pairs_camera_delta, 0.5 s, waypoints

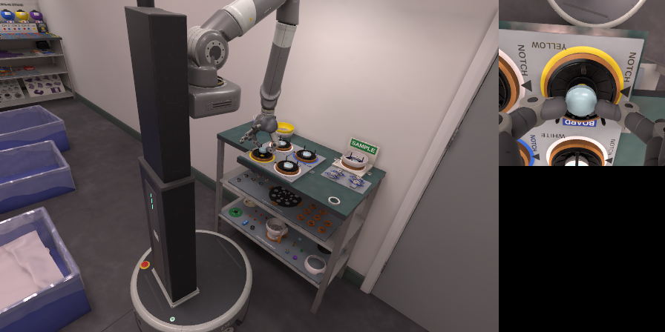R 66 -84 1324, -8 85 53, -76 -40 52, 31, tips 0 -29 158, 30 114 166, 0 25 160, -30 111 168. Base. Camera 674, 9 -84 -53

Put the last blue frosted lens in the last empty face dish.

position x=-2 y=+9 z=+6 rotation rx=+0.1 ry=+0.5 rz=+1.0 grip=-15 thumb thumb_x=+0 thumb_y=+1 thumb_z=+0 index index_x=+0 index_y=+0 index_z=+0 middle middle_x=+0 middle_y=-2 middle_z=-1 ring ring_x=+0 ring_y=+1 ring_z=+0 | base forward=+0 left=+0 turn_left=+0.0
